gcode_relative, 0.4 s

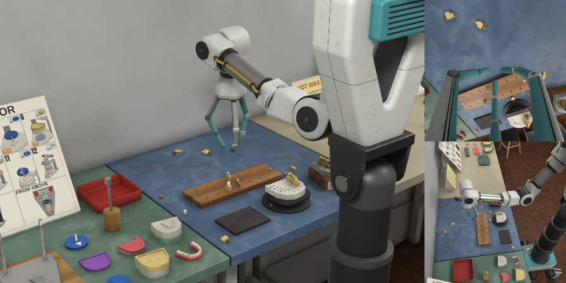R 611 -136 77, 1 0 -100, -80 -60 -1, 29, tips 0 -21 199, 19 10 199, -18 10 200. Base. Camera -753 879 869, 74 -52 -42, -58 -82 -1

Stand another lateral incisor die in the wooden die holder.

G91 G1 X-48.9 Y-72.2 Z-14.2 A0.4 B0.0 C-11.8 S29.4
